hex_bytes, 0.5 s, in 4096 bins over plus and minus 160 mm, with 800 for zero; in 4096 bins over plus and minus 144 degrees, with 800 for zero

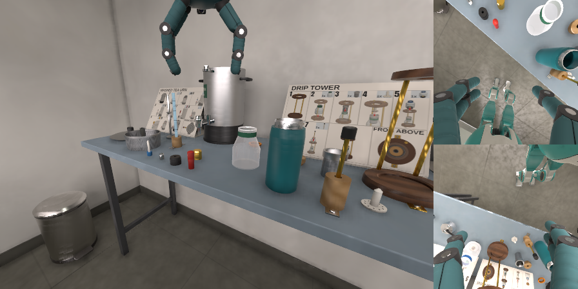R 344 -107 58, 0 100 0, -99 0 15, 126, tips 0 -75 146, 12 74 147, -12 74 147. L -21 -48 314, 1 100 0, 100 -1 8, 88, tips 0 54 146, 12 -51 147, -12 -51 147. Base. Head 9 17. Camera 229, 0 30 96, 100 0 0

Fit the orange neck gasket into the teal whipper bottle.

80080080080080080000080080080080080080080080080089274D8027FE7FE7EE6FF8007A88008008527FB8008527FB800800800800800
